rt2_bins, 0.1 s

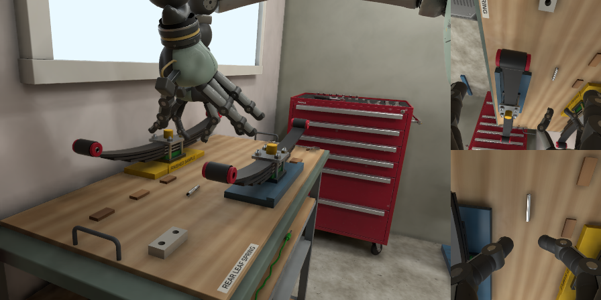R 618 -68 166, -1 -3 -100, 98 21 -2, 27, tips 0 -23 145, 23 103 129, 0 21 146, -23 102 129. L 504 117 236, 0 -42 -91, 100 7 -3, 126, tips 0 76 145, 23 -102 130, 0 -74 147, -23 -103 129. Base. Camera 226 620 343, 40 -88 -26, -91 -42 5

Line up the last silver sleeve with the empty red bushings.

0 128 127 113 129 128 122 200 128 128 128 128 128 128 128 128 128 128 128 128 128 128 128 128 128 128 0 128 128 128 128 128 128 128 128 128 128 128 128 128 128 128
